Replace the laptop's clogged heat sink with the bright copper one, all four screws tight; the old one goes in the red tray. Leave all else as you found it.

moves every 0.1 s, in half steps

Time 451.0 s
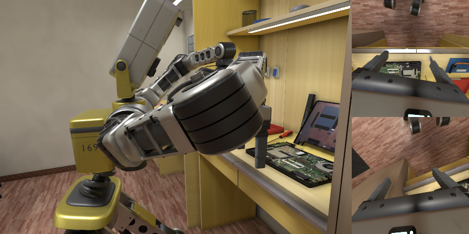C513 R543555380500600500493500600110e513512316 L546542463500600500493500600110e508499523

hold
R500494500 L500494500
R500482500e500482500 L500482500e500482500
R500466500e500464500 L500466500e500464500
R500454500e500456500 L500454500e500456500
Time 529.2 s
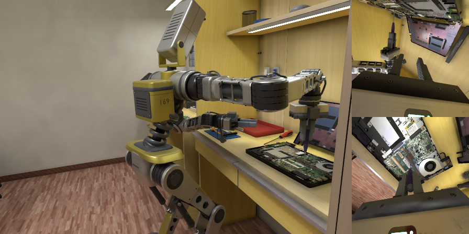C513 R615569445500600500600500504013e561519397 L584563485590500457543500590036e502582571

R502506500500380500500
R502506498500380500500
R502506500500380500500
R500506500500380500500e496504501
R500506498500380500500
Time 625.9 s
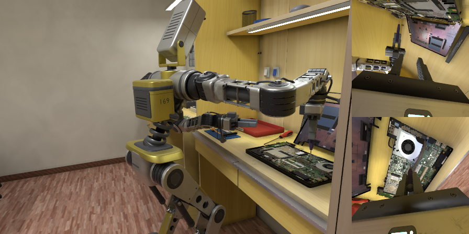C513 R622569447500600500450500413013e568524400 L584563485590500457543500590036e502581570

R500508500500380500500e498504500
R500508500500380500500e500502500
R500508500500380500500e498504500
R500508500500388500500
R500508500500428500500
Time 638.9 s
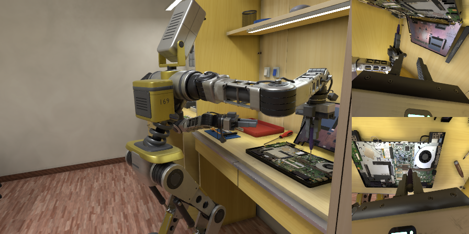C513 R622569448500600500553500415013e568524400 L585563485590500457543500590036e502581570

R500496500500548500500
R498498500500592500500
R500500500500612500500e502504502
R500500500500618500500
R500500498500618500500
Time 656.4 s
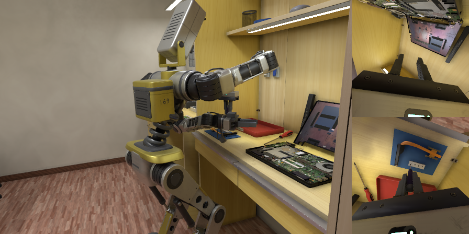C513 R571569563500600500428500570013e597500497 L585563485590500457543500590036e502582570

R500504502
R500506502
R500506500
hold
hold
R498504500
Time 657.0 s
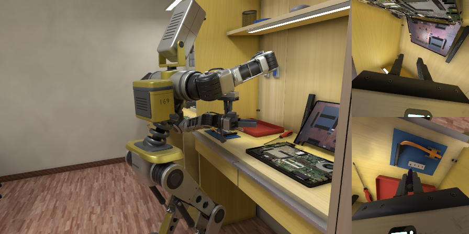C513 R571570563500600500428500570013e597500498 L584563485590500457543500590036e502581570

R496504501
hold
R495504503
R495504503
R495504503
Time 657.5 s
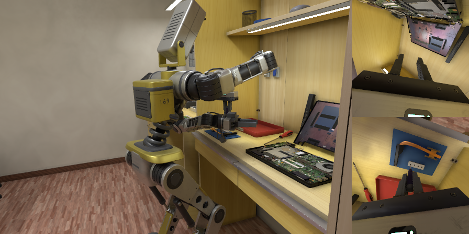C513 R571570564501600500428501570013e596500498 L584563485590500457543500590036e502582570

R495504503
hold
hold
hold
R498500502
R495498503
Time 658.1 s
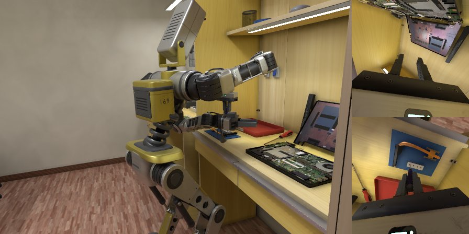C513 R570570564500600500428500570013e596500499 L585563485590500457543500590036e502582570

R493492503
R496484501500498500500
R500474492500490500500
R507468477500480500500
R517462449500476500500
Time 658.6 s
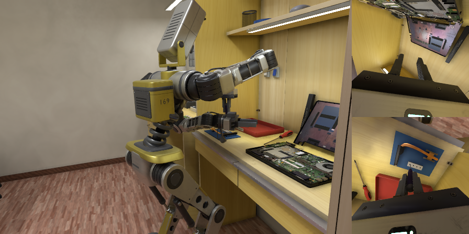C513 R569565562500600500423500564013e597498497 L584563485590500457543500590036e502581570

R529460424500476500500
R536476401500476500500e528488400
R539492388498476500500e525498385
R542500382498476502500e519510377
R542502382498476502500e508514371
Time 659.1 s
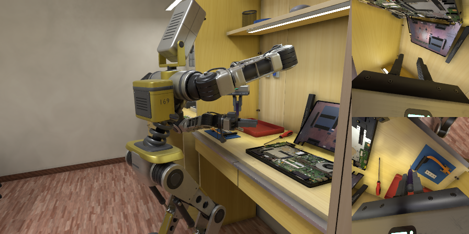C513 R579559536500600501410500544013e603497468 L584563485590500457543500590036e502581571

R543502380498476500500
R543500380498476500500
R542500382498474500500
R542500382498474500500
R542500384498476500500
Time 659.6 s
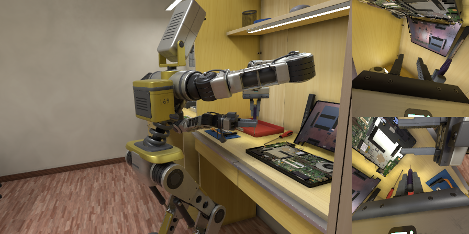C513 R590559503500600501402500522013e597506431 L585563485590500457543500590036e502581571

R538502392498476500500 L502500498
R534502409498476500500 L511500494
R528500426498476500500 L523500489
R520500447498476500500 L539500482
R514502466500478500500 L548500478
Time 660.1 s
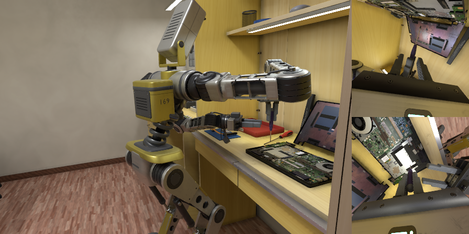C513 R598560480500600500400500499013e583517411 L590563483590500457543500590036e505580567

R508502483500486500500 L548500478
L543500481
L532500485
L521500490
L509500496
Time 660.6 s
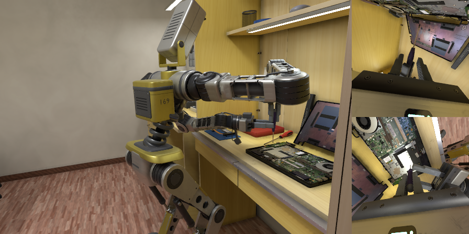C513 R599560478500600500400500492013e581518409 L600563478590500457543500590036e511578560

hold
L500500500
hold
L500500500500500500486
L500502500
L502502498500500500466
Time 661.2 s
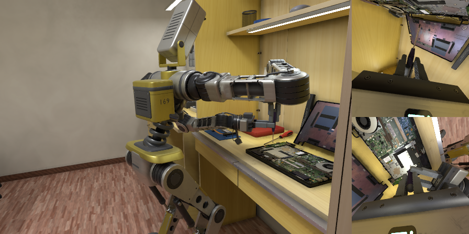C513 R599560478500600500400500492013e581518409 L600563478590500457543500590013e511578560

hold
hold
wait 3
R498500500500500500515
hold
hold
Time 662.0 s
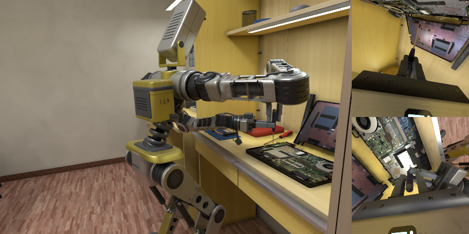C513 R599560478500600500400500492028e581518409 L601563478590500457543500590013e511578559

L500500500
R500488500
R500468500
R500450500
R502440500
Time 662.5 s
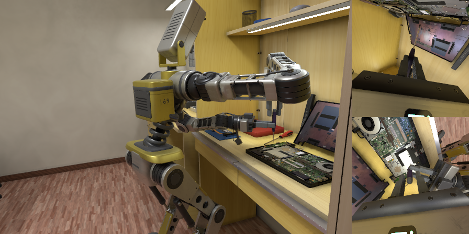C513 R599553478500600500400500492028e582516410 L600563478590500457543500590013e511578559

R500446500
R500460500
R506476493500500500504 L492500500500502500500
R515492479 L477502503500506500500
R527506459500500500510 L455504509500510500500e487504540
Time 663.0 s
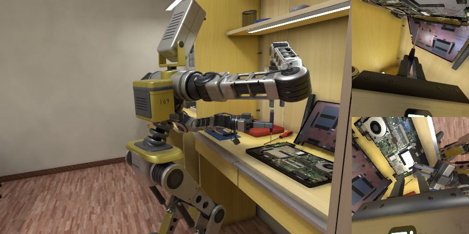C513 R601544475500600500400500492042e583515411 L597563478589500454546500589013e510578561

R540516439500498500500 L430504511500514500500e476506554
R543536434500494500500 L413506514500516500500e464510560
R537564443498490500500 L407506514500518500500
R531584453498486500500e462532477 L413506512500516500500
R525594460500482500500e465528480 L428504511500514500500
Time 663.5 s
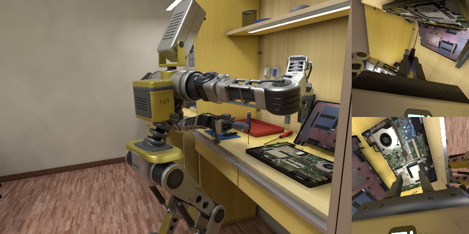C513 R612560459499600500401500483042e573523403 L574565482581500442558500581013e501580577

R524596464500480498500e465522480 L445504506500512500500
R522596464498482498500e472514486 L462502504500508500500
R519588469500486500500e483508492 L479502504
R513576480500490500500
R508558490 L498500500
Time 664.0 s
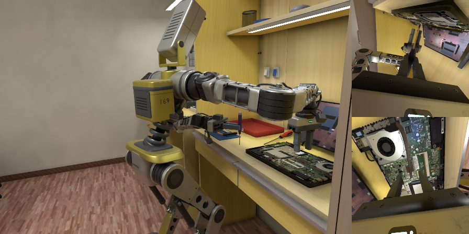C513 R616584452499600500405500470042e567526400 L567565483578500438562500578013e496580582

R503540497500498498500
R500522500
R500508500
hold
hold
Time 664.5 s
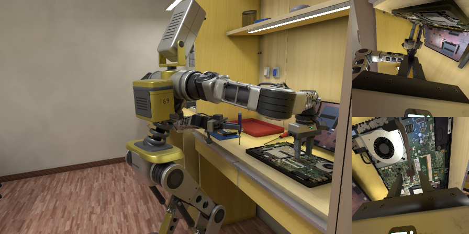C513 R617588451500600500405500469042e567526399 L566565483578500438562500578013e496580582

R500514502
R498526502
R500526500
R500520500
R500512500
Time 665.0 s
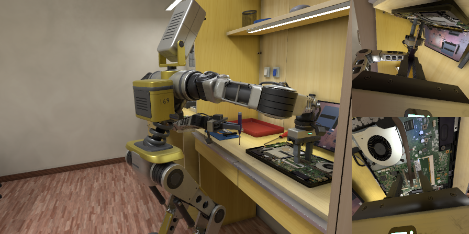C513 R617593452500600500405500470042e568525400 L566565483578500438562500578013e496580582

hold
hold
hold
R500500500500500500460
R500500500500500500460
R500500500500500500490
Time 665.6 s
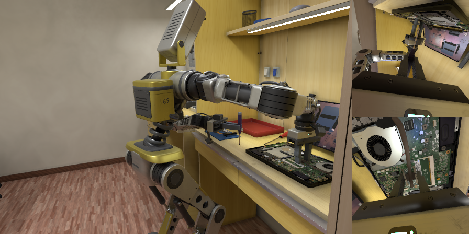C513 R617594452500600500405500470032e568525400 L566565483578500438562500578013e496580582

R500500500500500500490
R500500500500500500490
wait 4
R500494500
R500486500
R500478500
R500472502
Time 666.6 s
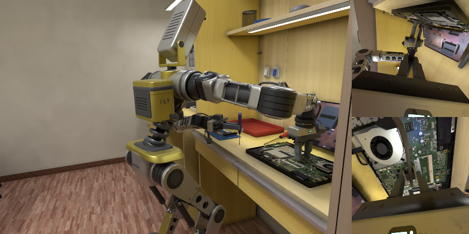C513 R617590452500600500405500469032e567525400 L566565483578500438562500578013e496580582

R499452504
R499436514e505502503
R493448550e533494519
R491470588
R488486612
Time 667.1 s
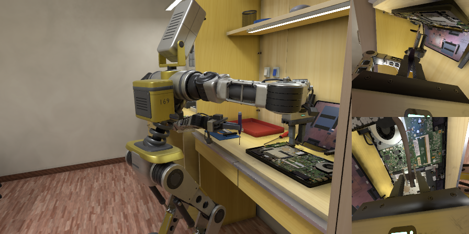C513 R615579465500600500405500470032e574523403 L567565483578500438562500578013e496581582

R485496624
R485500626
R487500626e578456593
R486500628e573460608
R486500628e562466618
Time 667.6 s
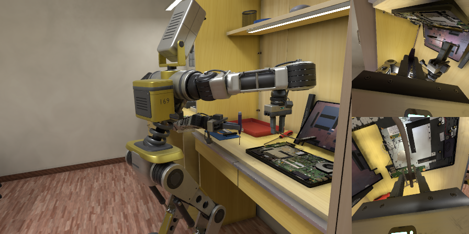C513 R611578500500600500405500469032e596511428 L566565483578500438562500578013e496580582

R485500626e550474619
R487500624e537480621
R487500626e526488624
R486500628500498500500e515494628
R487498626e504498624
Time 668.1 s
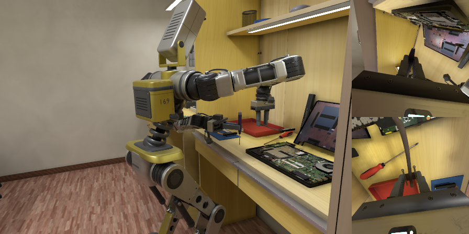C513 R607579535500600499405499469032e606506462 L567565483578500438562500578013e496581582

R487498626e492502619
R487500626e482508621
R487500626e470512618
R488500622
R490502612
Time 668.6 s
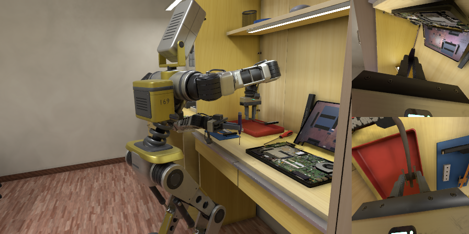C513 R603579570499600499405499469032e599509496 L567565483578500438562500578013e496581582

R493518580
R498532545
R504536519
R503530505
R500516498
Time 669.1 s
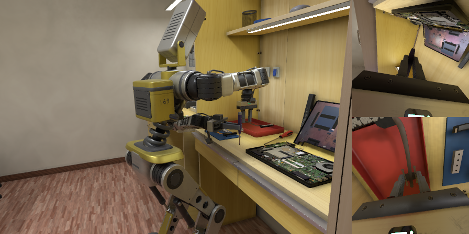C513 R602586579500600500405500469032e593517509 L566565483578500438562500578013e496581582

R502504498
hold
hold
R500512500
R500524500
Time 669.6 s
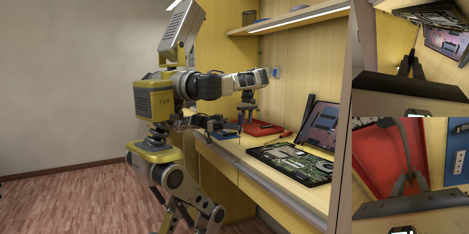C513 R602588579500600500405500469032e593518509 L566565483578500438562500578013e496581582

R500534500e497510505
R500534498
R500528500
R500522500
R500516500
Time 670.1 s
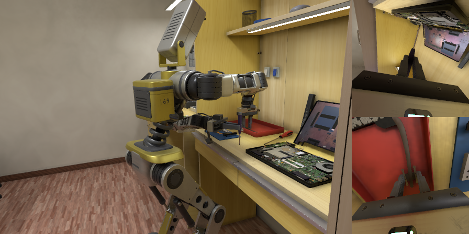C513 R602596579500600500405500469032e592521510 L566565483578500438562500578013e496581582

R500512500
R500508500
R500504500502500500500
hold
hold
R500500500500500500500
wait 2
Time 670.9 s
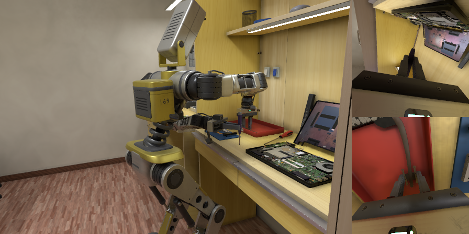C513 R602597579500600500405500468032e592522510 L566565483578500438562500578013e496581582

hold
R500500500500500500511
hold
hold
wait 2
R500488500
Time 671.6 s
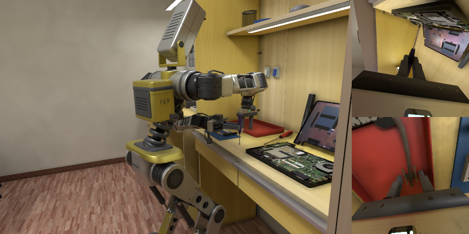C513 R602597579500600500405500468043e592522510 L566565483578500438562500578013e496580582

R500470500
R496444499
R488424499
R462436498
R429464495500502502500e502462490
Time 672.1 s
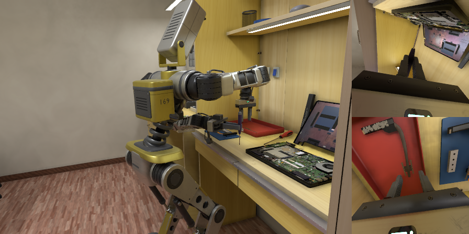C513 R600583579501600500405501469043e593514508 L566565483578500438562500578013e496580582

R408484492
R395494491500502500500
R391500493500502500500
R391500493500504500500
R391500493e478484524
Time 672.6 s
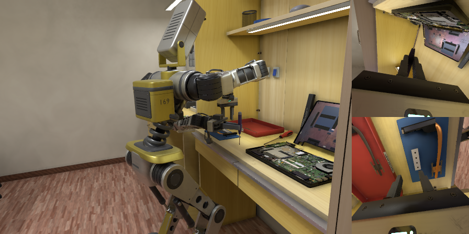C513 R570580576501600500404501471043e591508510 L566565483578500438562500578013e496581582

R395502493500502502500e473484529
R419512495500502502500
R450526495
R478532497
R492530500
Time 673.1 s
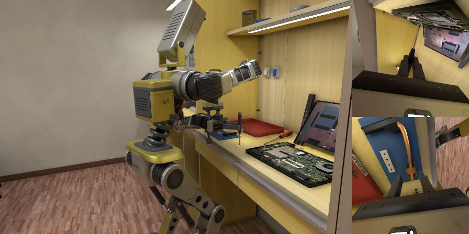C513 R552585575500600500404500472043e586508515 L566565483578500438562500578013e496581582

R500518500
R502506500
R502500500
hold
R500500500
R500508500
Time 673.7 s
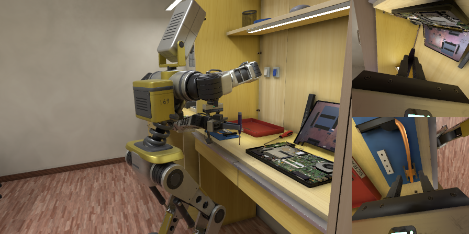C513 R551587575500600500404500472043e586510516 L566565483578500438562500578013e496581582

R500516500
R500520500
R498520500
R500518500
R500514500
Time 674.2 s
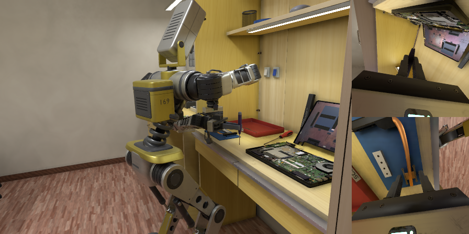C513 R551592575500600500404500472043e586513516 L566565483578500438562500578013e496581582

R500508500
hold
hold
R500500500500500500460
R500500500500500500460
